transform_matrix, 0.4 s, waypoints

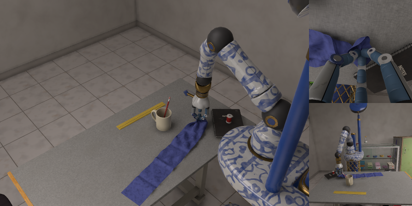R 475 -71 55, 2 -1 -100, -34 -94 0, 0, tips 0 -7 148, 8 5 148, -4 6 147. Camera -322 909 1191, 58 -50 -64, -66 -75 -1
matrix: 0.939 -0.343 0.021 0.475 -0.342 -0.940 -0.010 -0.071 0.023 0.002 -1.000 0.055; gripper: 0.000; thumb: 0.000 -0.007 0.148; index: 0.008 0.005 0.148; middle: -0.004 0.006 0.147

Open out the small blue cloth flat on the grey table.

matrix: 0.946 -0.311 0.094 0.472 -0.307 -0.950 -0.053 -0.054 0.106 0.022 -0.994 0.170; gripper: 0.042; thumb: 0.000 0.023 0.126; index: -0.027 -0.016 0.116; middle: 0.028 -0.016 0.115
